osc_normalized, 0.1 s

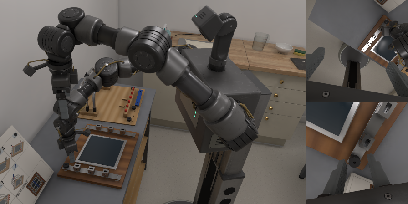R 630 -88 103, 0 0 -100, -32 95 0, 37. L 594 97 538, 0 0 -100, 0 -100 0, 110. Base. Camera 502 821 1054, -21 -79 -58, -98 21 7

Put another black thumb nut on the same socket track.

[-0.003, 0.001, 0.005, 0.000, 0.000, 0.000, 0.32, 0.000, 0.000, 0.000, 0.000, 0.000, 0.000, -1.00, 0.000, 0.000, 0.000]
